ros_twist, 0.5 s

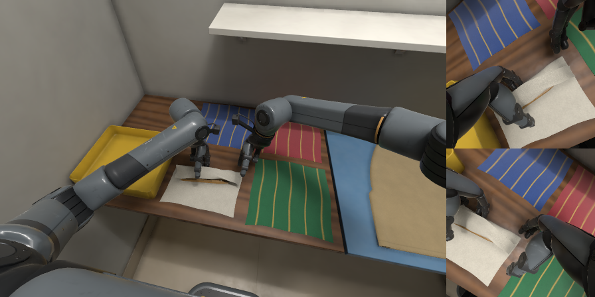R 510 24 69, -62 16 -77, 79 7 -61, 78, tips 17 -1 123, 28 93 125, 6 94 124, -13 40 67. L 490 166 45, -61 -12 -79, -79 -2 61, 78, tips 17 0 124, 28 -94 124, 6 -94 125, -13 -40 67. Base. Head 11 50. Camera 125 15 627, 62 13 -77, 20 -98 0

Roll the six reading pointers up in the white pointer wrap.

right_twist: {linear: {x: 0.000, y: 0.000, z: 0.000}, angular: {x: 0.00, y: 0.00, z: 0.00}}
right_gripper: {position: 0.078}
right_thumb: {thumb_x: 0.000, thumb_y: 0.000, thumb_z: 0.000}
right_index: {index_x: 0.000, index_y: 0.000, index_z: 0.000}
right_middle: {middle_x: 0.000, middle_y: 0.000, middle_z: 0.000}
right_ring: {ring_x: 0.000, ring_y: 0.000, ring_z: 0.000}
left_twist: {linear: {x: -0.007, y: 0.000, z: 0.019}, angular: {x: 0.00, y: 0.00, z: 0.00}}
left_gripper: {position: 0.078}
left_thumb: {thumb_x: 0.000, thumb_y: 0.000, thumb_z: 0.000}
left_index: {index_x: 0.000, index_y: 0.000, index_z: 0.000}
left_middle: {middle_x: 0.000, middle_y: 0.000, middle_z: 0.000}
left_ring: {ring_x: 0.000, ring_y: 0.000, ring_z: 0.000}
cmd_vel: {linear: {x: 0.000, y: 0.000}, angular: {z: 0.000}}
head: {pan: 0.00, tilt: 0.00}
